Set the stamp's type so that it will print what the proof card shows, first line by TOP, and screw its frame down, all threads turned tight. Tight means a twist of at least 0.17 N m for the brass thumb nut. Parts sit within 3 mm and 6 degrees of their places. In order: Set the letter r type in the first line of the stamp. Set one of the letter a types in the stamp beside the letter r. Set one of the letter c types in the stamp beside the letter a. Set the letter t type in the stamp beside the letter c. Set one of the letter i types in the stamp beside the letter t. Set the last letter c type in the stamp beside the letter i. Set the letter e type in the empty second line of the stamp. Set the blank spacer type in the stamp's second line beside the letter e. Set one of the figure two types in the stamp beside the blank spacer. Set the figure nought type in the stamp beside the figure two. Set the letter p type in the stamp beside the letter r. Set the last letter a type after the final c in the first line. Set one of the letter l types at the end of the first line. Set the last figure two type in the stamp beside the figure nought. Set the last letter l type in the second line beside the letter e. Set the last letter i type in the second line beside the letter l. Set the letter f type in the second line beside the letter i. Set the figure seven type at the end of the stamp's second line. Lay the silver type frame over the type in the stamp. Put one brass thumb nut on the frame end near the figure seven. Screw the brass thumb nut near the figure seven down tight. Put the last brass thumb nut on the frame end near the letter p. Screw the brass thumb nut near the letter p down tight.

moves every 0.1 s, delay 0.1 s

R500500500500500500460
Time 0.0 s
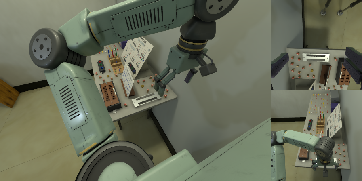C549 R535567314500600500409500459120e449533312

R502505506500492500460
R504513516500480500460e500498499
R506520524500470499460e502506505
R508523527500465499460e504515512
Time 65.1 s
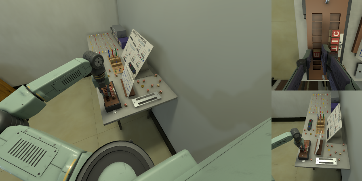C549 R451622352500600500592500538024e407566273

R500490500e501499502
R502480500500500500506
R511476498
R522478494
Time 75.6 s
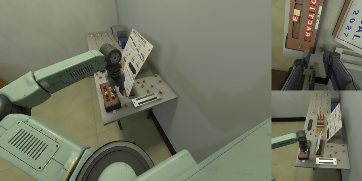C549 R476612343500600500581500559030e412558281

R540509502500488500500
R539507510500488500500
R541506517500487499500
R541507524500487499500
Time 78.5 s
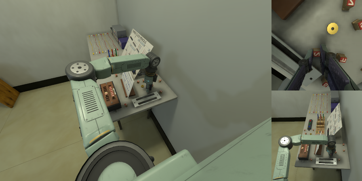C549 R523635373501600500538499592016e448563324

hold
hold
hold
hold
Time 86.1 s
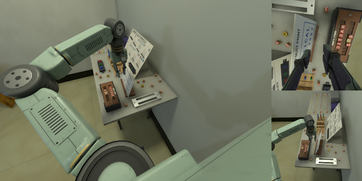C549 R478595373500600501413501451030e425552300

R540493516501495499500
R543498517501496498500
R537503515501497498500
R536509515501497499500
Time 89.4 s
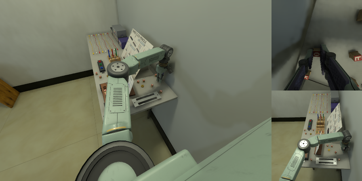C549 R550635400506600505426507433016e481571336

hold
hold
hold
hold
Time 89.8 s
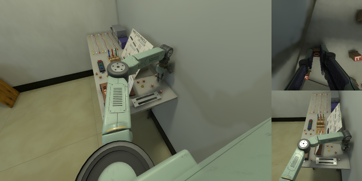C549 R550635400506600505426507433015e481571336

R499489499
R497478498
R486472495
R474472492
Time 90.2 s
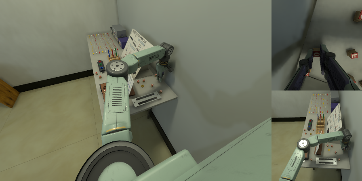C549 R550630400506600505426508434015e480568336

R461469489500501500500
R452464486499502501500
R448462484499503501500
R449463484499504501500
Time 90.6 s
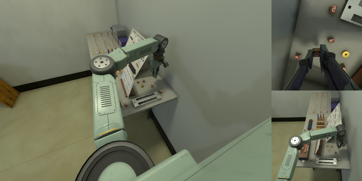C549 R535617395505600506425508435015e465561331

R455468487499505501500
R459473489499505502500
R463477489499505502500
R463477489499506502500
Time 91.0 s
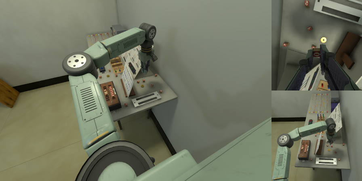C549 R515603390504600505421506440015e450554323

R461478487499507502500
R461480485499508502500
R461484485499508502500
R462490485499507502500
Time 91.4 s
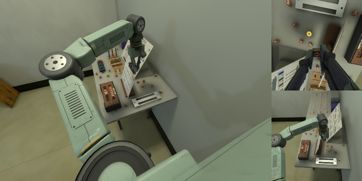C549 R499594384502600504415504448015e440550314

R462497485499506502500
R460503484499506502500
R461510484499505502500
R461517485499503502500
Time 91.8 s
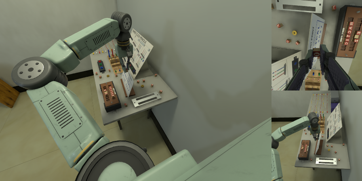C549 R482592377500600503410501457015e429549305

R456525485499502501500
R450531483499502501500
R448535482499502501500
R452534483500502501500
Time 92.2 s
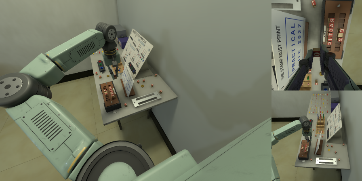C549 R463601370498600502408499460015e418555293

R462528486
R473520490500501501500
R487510495
R495504499
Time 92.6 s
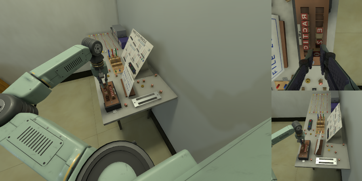C549 R447613365498600502407499462015e411563282

R500500500
hold
hold
hold
R500506501501500501500
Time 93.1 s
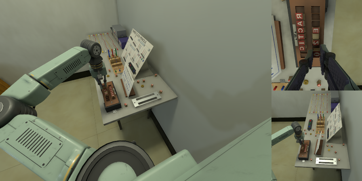C549 R446614364497600502407498463015e410563281

R501512501502500502500
R501514500
R501512500
R500509499
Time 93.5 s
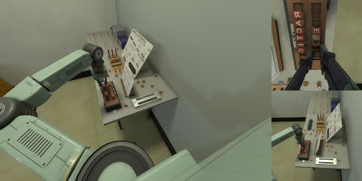C549 R446619364495600504407497463015e410564281

R501505499
R502503499
R503502500
R503502499
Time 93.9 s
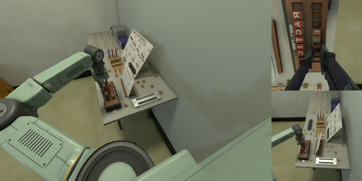C549 R447620364495600504407497462015e410565281

R502502498
R500502499499500499500
R499502501498500497500
R498503501497500496500
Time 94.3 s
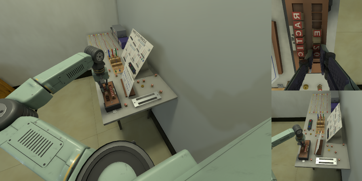C549 R447621364496600503407498463015e410566281

R498503502497500496500
hold
hold
hold
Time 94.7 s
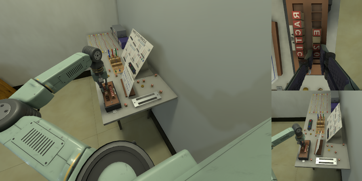C549 R446622364501600500407500463015e410567282

R500501500500500500510
R500501500500500500509
hold
hold
R500494500
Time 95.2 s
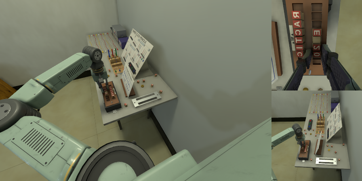C549 R446622364501600500407500463024e410567282

R500485500
R498477499500500500506
R494470498
R484469494
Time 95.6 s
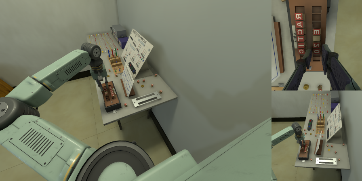C549 R446617364501600500407500463024e410565282

R473471489
R469477487
R474483489
R484490493500500501500
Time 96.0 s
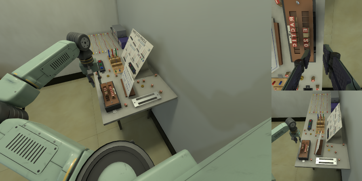C549 R437605360501600500407501463030e409559276

hold
hold
hold
hold
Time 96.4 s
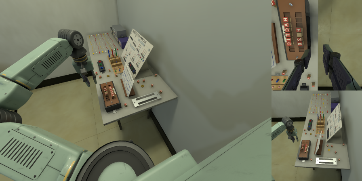C549 R432602358500600500407500463030e408558273

R500500500
B500502498
B501504495
B501508492
B501511489
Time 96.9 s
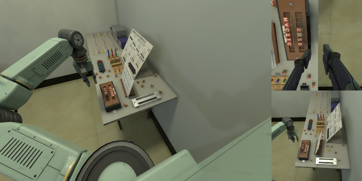C549 R433602358500600500407500463030e408558273

B501514486
B502517482
B503520479
B503523476
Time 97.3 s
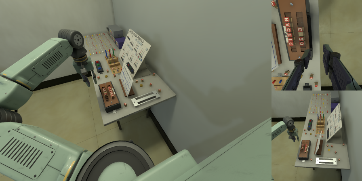C549 R432602358500600500407500462030e408558273

B504526473
B504529471
B504532468
B504533466
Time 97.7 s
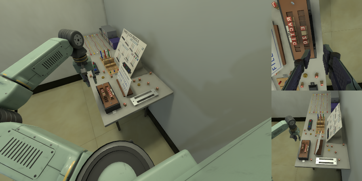C549 R432602358500600500407500463030e408558273

B505535463
B506537461
B506540459
B506541458
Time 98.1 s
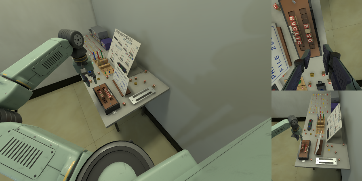C549 R433602358500600500407500463030e408558274

B506543456
B507543455
B507544455
B507545454
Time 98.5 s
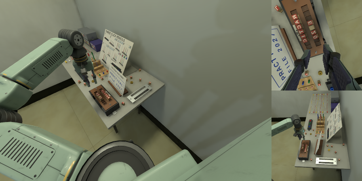C549 R433602358500600500407500462030e409558273

B507545453
B507545453
B507546452
B507546452
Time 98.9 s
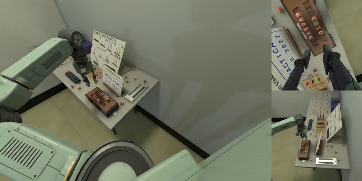C549 R432602358500600500407500462030e408558273

B507545454
B507544455
B506543456
B506542456
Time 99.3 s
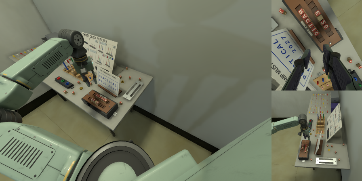C549 R433602358500600500407500463030e409558273

B506540458
B506539459
B506538461
B505536463
